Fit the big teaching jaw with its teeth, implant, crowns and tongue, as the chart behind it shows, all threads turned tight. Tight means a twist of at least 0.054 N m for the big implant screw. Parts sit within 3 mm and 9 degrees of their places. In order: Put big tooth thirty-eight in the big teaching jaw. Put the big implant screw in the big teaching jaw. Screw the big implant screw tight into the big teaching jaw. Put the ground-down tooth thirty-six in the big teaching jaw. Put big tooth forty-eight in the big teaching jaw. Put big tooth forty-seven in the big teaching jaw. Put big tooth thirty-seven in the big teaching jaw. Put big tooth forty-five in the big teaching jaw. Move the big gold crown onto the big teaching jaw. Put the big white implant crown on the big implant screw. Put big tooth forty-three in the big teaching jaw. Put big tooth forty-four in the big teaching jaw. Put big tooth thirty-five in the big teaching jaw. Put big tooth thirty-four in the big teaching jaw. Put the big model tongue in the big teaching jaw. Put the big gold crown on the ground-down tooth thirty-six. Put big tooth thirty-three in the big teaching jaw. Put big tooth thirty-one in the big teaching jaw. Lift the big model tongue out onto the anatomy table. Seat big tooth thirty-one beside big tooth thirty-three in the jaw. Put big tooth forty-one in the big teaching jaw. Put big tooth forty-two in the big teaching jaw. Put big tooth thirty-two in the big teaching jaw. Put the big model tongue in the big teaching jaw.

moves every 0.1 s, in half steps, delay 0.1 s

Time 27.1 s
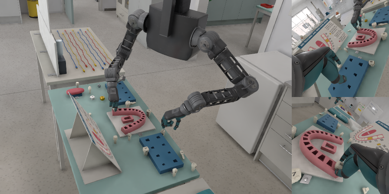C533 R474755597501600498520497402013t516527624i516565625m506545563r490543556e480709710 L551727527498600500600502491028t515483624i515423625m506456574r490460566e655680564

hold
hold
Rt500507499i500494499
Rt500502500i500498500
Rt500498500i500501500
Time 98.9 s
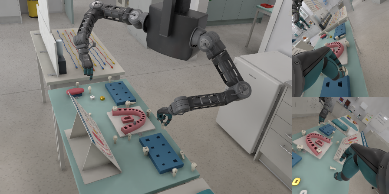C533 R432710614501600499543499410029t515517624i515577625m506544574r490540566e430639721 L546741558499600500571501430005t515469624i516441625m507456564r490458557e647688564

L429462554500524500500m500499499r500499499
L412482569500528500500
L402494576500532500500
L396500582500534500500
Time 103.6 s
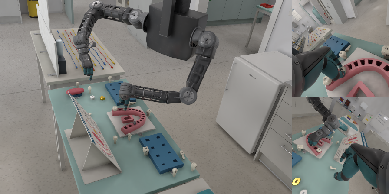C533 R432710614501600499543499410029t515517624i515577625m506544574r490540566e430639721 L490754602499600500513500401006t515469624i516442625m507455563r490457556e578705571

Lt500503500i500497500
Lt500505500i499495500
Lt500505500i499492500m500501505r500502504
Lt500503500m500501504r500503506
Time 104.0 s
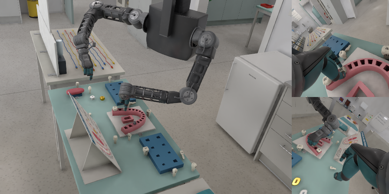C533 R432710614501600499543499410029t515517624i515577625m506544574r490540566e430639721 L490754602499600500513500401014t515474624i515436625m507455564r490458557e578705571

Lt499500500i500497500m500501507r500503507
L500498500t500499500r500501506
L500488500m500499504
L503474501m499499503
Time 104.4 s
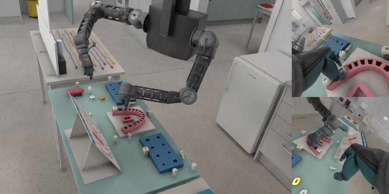C533 R432710614501600499543499410029t515517624i515577625m506544574r490540566e430639721 L490753602499600500513500401015t515474624i515433625m507456570r490460565e578705570

L507456501500504500500r500499501
L516446501500512500500t500507500i500493500m500500502
L541452502500530500500t500511500i500489500
L567468504499548498500m500500501e517482462
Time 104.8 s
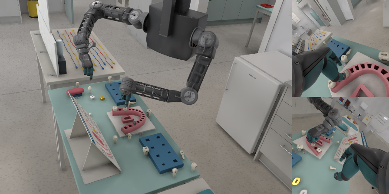C533 R432710614501600499543499410029t515517624i515577625m506544574r490540566e430639721 L492744602499600500507500400020t515477624i515429625m506456573r490460566e579704568

L592490505499562498500m500501501e525476452
L606508505501572497500
L608516506502574499500
L598516509502568499500e526476462
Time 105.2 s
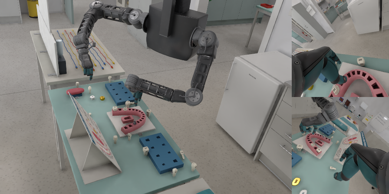C533 R432710614501600499543499410029t515517624i515577625m506544574r490540566e430639721 L512743603499600499461499408031t515485624i515422625m506457574r490459566e584700560

L574512505501550497500e513472464
L547506499501532497500e504478473
L523504502501516497500e499488485
hold
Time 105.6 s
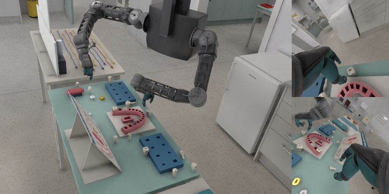C533 R432710614501600499543499410029t515517624i515577625m506544574r490540566e430639721 L526745604499600500434499425031t515485624i515422625m506457574r490459566e588696554

hold
L500500500500500500500
hold
L500502500
L503510496
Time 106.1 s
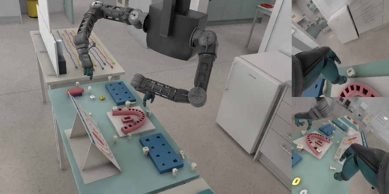C533 R432710614501600499543499410029t515517624i515577625m506544574r490540566e430639721 L526745604499600500433499426031t515485624i515422625m506457574r490459566e588695553

L507518492t500496500i500504500
L512532489t500495500
L514542488500502500500t500497500
L510542493t500496500i500503500
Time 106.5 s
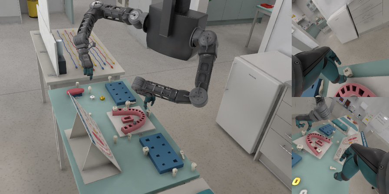C533 R432710614501600499543499410029t515517624i515577625m506544574r490540566e430639721 L528752602499600500433500426026t515481624i515425625m506457574r490459566e590696553

L503538496t500501500i500501500
L499528498t500501500i500499500
L500520500t500501500i500499500
hold
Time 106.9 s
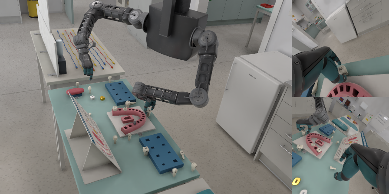C533 R432710614501600499543499410029t515517624i515577625m506544574r490540566e430639721 L529757602499600500432500426026t515481624i515425625m506457574r490459566e591697554

hold
hold
Lt500495500i500504500
hold
Lt500495500i500504500
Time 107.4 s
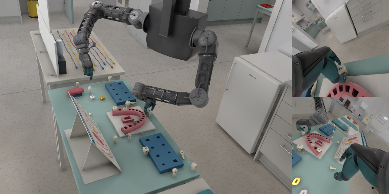C533 R432710614501600499543499410029t515517624i515577625m506544574r490540566e430639721 L529758602499600500432500426022t515479624i515427625m506457574r490459566e591697554

Lt500496500i500504500
Lt500496500i500504500
Lt500496500i500504500
Lt500496500i500505500
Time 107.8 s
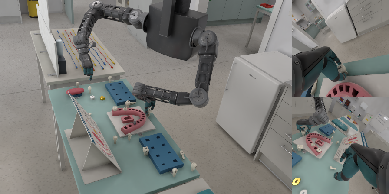C533 R432710614501600499543499410029t515517624i515577625m506544574r490540566e430639721 L529758602499600500432500426016t515474624i515431625m506457574r490459566e591697554

Lt500499500i500502500
Lt500495499i500505499m500500499r500500499
Lt501490497i501509497m500500497r500500497
Lt501489497i501511497
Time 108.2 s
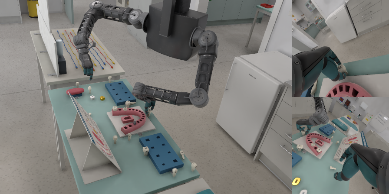C533 R432710614501600499543499410029t515517624i515577625m506544574r490540566e430639721 L529758602499600500432500426014t515473625i515433626m506457573r490459565e591697554

Lt501488497i502512497m500500497r500500497
Lm500500497r500500497
Lm500500497
Li501511497m500500497r500500497
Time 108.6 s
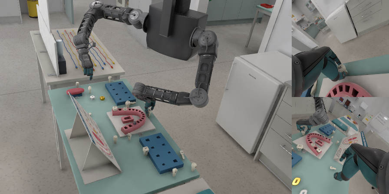C533 R432710614501600499543499410029t515517624i515577625m506544574r490540566e430639721 L529758602499600500432500426013t515472624i516434625m507457569r490459561e591697554

L500494500
L500482500m500500497r500499497
L497462499
L498440501m500500497r500499498
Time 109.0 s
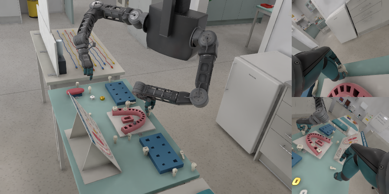C533 R432710614501600499543499410029t515517624i515577625m506544574r490540566e430639721 L529754602499600500432500426013t515472624i515434625m507457565r490459557e591696554

L495426494500494500500
L485422483500484500500
L470434463501468497500m500499499r500499499e498464465
L452454441502450499500e506462463
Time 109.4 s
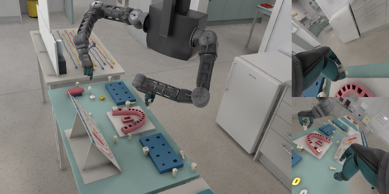C533 R432710614501600499543499410029t515517624i515577625m506544574r490540566e430639721 L527740600499600500438499421013t515472624i515434625m507457564r490458556e591694551

L440474421500434500500e517476476
L435492416500424500500e521490489
L429500413500418500500e518502500
L425500404500416500500e513508504
